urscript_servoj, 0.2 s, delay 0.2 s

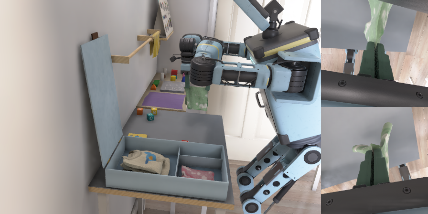R joints 113 21 -80 99 -86 100 88, 456 -50 201, -7 1 -100, -16 -99 0, 2. L joints 114 8 -81 113 -90 98 -84, 352 -36 203, 6 -1 -100, -15 -99 0, 3. Torso joints 428. Base. Camera 407 1347 648, 12 -92 -38, -99 -15 4
servoj([1.9678, 0.3612, -1.3941, 1.7316, -1.5018, 1.7460, 1.5386]) # right
rq_move(251) # right
servoj([1.9957, 0.1352, -1.4170, 1.9716, -1.5744, 1.7177, -1.4651]) # left
rq_move(248) # left
set_torso([0.428])
set_base([0.000, 0.000, 0.0000])

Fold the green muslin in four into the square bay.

servoj([2.0229, 0.4856, -1.4140, 1.8933, -1.4210, 1.7284, 1.6600]) # right
rq_move(255) # right
servoj([2.0226, 0.0389, -1.3921, 1.9551, -1.5349, 1.7310, -1.4627]) # left
rq_move(244) # left
set_base([0.000, 0.000, 0.0001])
